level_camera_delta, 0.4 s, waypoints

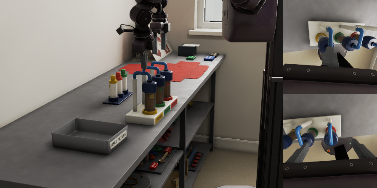R 75 321 1862, 0 100 0, 36 0 93, 110. L 8 348 1653, 5 96 29, 39 -29 87, 0. Base. Camera 582, 0 27 96, 100 1 0

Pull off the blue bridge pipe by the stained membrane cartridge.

R500500500 L507488535510560519501 B500500500
